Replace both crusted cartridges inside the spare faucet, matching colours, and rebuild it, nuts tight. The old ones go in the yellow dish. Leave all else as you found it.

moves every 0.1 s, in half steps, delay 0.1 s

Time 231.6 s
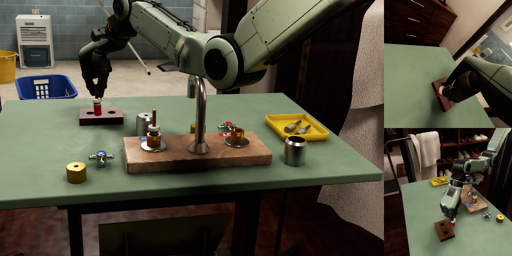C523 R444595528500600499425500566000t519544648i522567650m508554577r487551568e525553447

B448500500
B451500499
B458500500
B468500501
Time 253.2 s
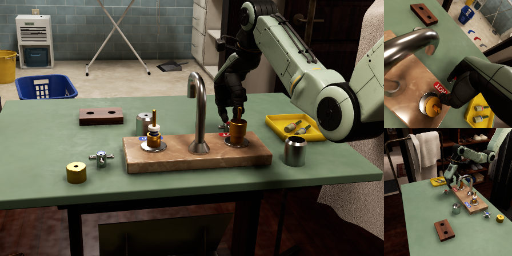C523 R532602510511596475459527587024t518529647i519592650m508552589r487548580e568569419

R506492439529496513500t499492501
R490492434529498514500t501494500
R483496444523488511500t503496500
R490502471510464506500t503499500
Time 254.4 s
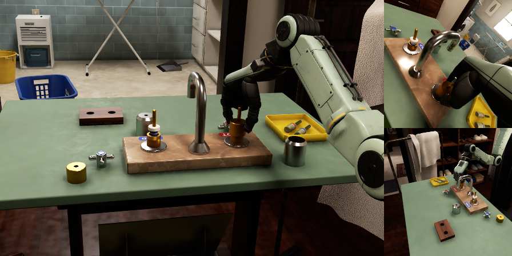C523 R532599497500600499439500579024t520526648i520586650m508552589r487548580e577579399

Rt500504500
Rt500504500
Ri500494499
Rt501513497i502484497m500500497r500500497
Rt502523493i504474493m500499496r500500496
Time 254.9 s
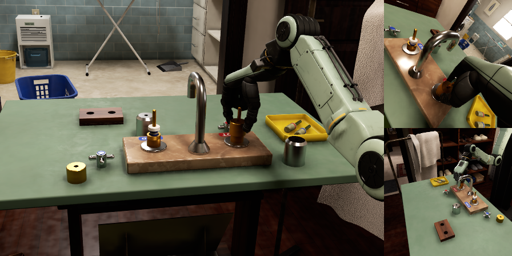C523 R532599497500600499439500579020t520530649i520585650m508552589r487548579e577579399

R496504497501514497500t502526492i504472492
R496502497501544497500t502527492i505472492m500500496r500500497
R496502497499564498500m500500496r500500497
R496502497500570500500r500500497
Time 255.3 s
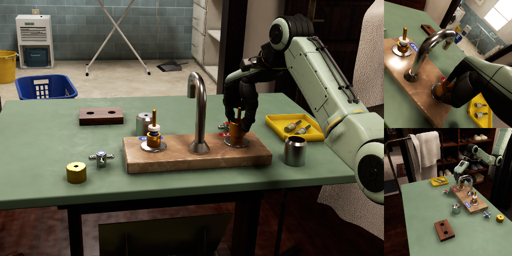C523 R532599497500600499463501593018t516531648i522583650m508553585r487548574e575579397

R496502497501572497500t507527492m500500496r500501497
R496502497500574496500t510527492m500500496r500501497
R496502496501576497500
R496502496501576497500t512527492m500500496r500501497
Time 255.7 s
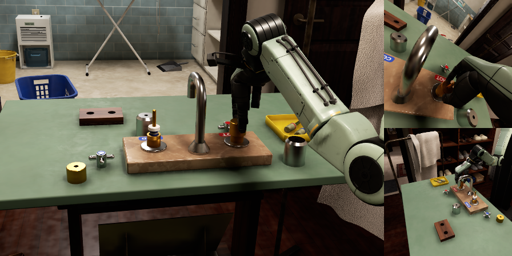C523 R532599497499600500517501599017t512532648i523583650m508553581r487549571e570578397

R496502497500554496500t514526492
R496502497t516526492i500473491m500500497r500501498
R492500497499506498500t516526493m500501497r500502498
R491502500
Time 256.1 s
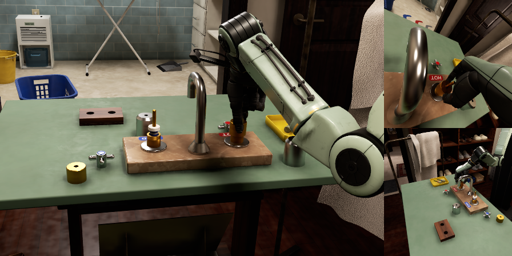C523 R533599496500600500539500592016t514533647i520582650m508553577r487551568e566577399

Rt513522494i503478494
Rt506509498i501491498m500500501r500499501
R491502500500498500500t500500499i500501500m500499501
Rt500499500
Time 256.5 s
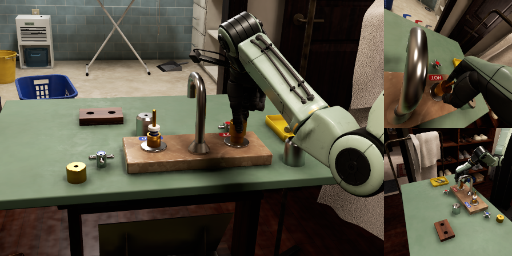C523 R533599496500600500538500592018t513532647i520584650m508554577r487551568e566577399

R491502500500498500500
R494502501500496500500t501499500i500499500
R496500500500496500500t501498500i500501500
R496482500500502500500t502493501i500504500m500500503r500499502
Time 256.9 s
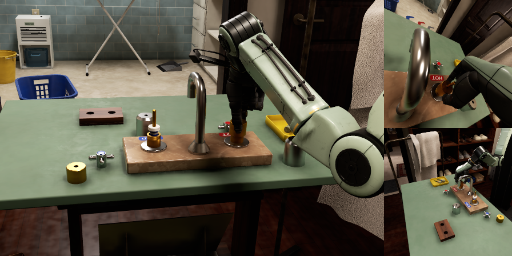C523 R532599496500600500536500593021t513530647i519586650m508553577r487551568e566577399

R496456500500510500500t504496501i500502500m500499506r500498505
R496444502t504495501i500504500m500500507r500499506
R498444501t503494501i500506500m500500507r500499507
R520462495497502499500t502491500i500509500m500500506r500499506
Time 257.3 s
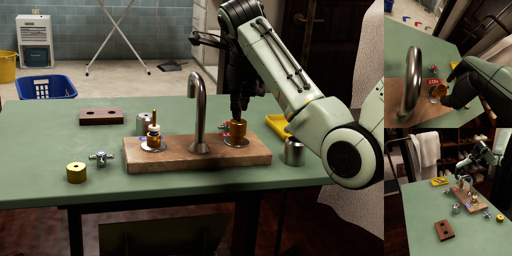C523 R532587497500600500540500592029t517523649i519591650m508553584r487549575e563575403

R547488490t502490500i500508500
R564514486m500500503r500500503
R574532483t501500500i500499500
R578542482t500501500i500498500
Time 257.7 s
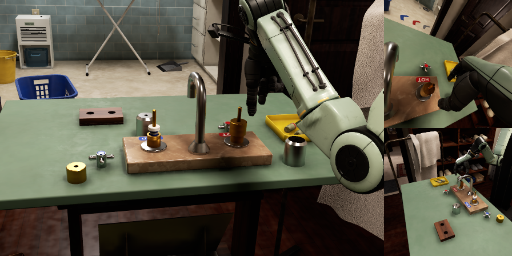C523 R546588494500600499540501591042t519514649i519598650m508552589r487548579e570578399

R579544483t500499500i500500499
R581544482i500502500
R578542482
R550528489
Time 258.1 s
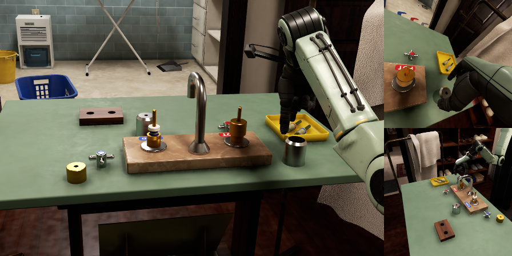C523 R565597490499600499540501592042t519514649i519599650m508552589r487549580e581582388

R513512496
hold
hold
hold
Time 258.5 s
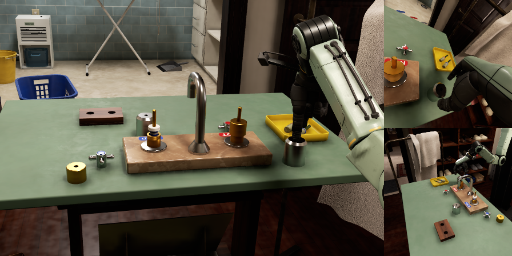C523 R567598489500600499540501591043t519514649i519599650m508552589r487549580e582582386

hold
R492522502
R490540503t500502500i500498500
R492544502t500505500i500495500
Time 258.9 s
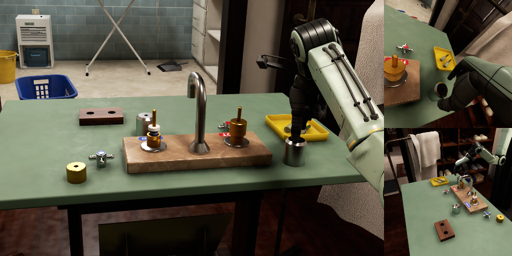C523 R567602490500600499540501591042t519514649i519599650m508552589r487549580e582583385

R494540501t500505500
R495528498t500505500i500495500
R495516498t500504500i500495500
Rt500504500i500495500
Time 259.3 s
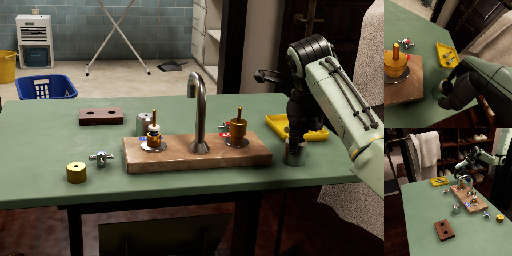C523 R567608490500600499540501591033t519520649i519592650m508552589r487549580e583583383

Rt500503500i500495500
Rt500503500i500494500
Rt500504500i500499500
Ri501495499r500500499
Rt501510499i501489498m500500496r500500496
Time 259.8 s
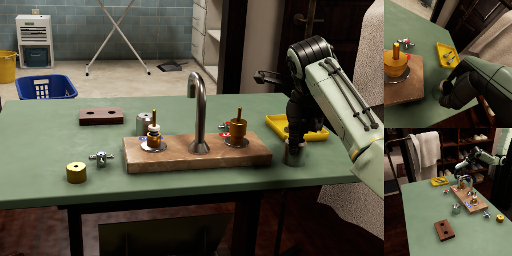C523 R567608490500600499540501591029t519522649i519589650m508552589r487549580e583583383

Rt502515497i502484497
Rm500500496r500500496
R496500500t501516497i502484497m500500496r500500497
R495474498m500500496r500500497
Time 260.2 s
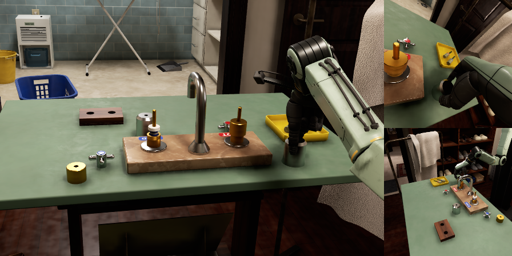C523 R567608490500600499540501591027t520523648i520588650m508552584r487549575e583583383

R491444500m500500496r500500497
R484428504m500500496r500501497
R478426504499498498500
R465428506499496498500m500500497r500501497
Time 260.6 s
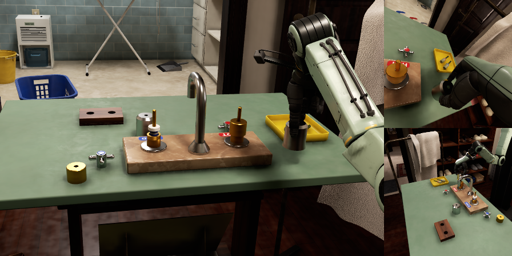C523 R565593490500600500540500592027t519523649i519588650m508553579r487550571e580582390

R453430508499492498500
R436434511497484499500m500501498r500501497
R423442516498478501500
R413452518500478500500
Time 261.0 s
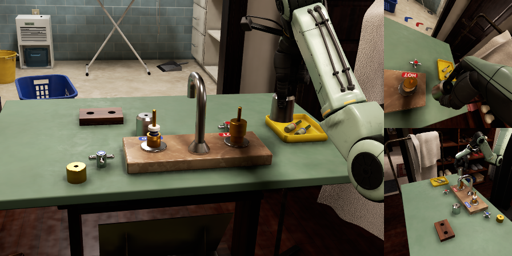C523 R552577493500600500529500596028t519523648i519588650m508553577r487551568e571577401

R408462517500478500500
R411476515498480501500
R424492513498482501500
R455500509
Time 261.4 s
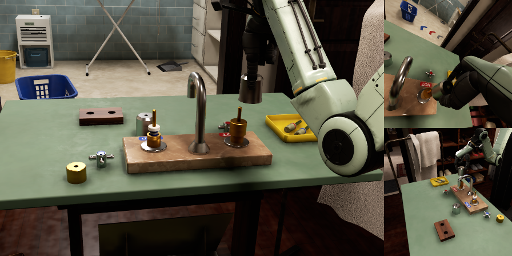C523 R534571496501600499514501599028t519523649i519588650m508554577r487551567e562572409

hold
R498504501501500502500
R497504499
R496506500
